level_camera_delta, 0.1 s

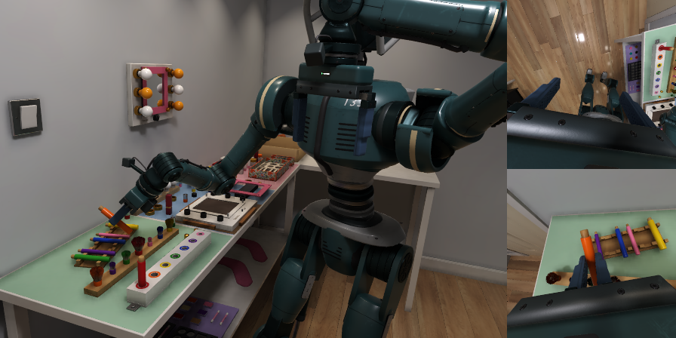R -344 422 930, -68 73 5, 9 1 100, 15. L 128 119 607, 0 100 0, -70 0 71, 110. Base. Camera 556, 1 27 96, 100 -5 0

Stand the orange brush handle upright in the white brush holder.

R523494479502501518485 L500500500 B500500500
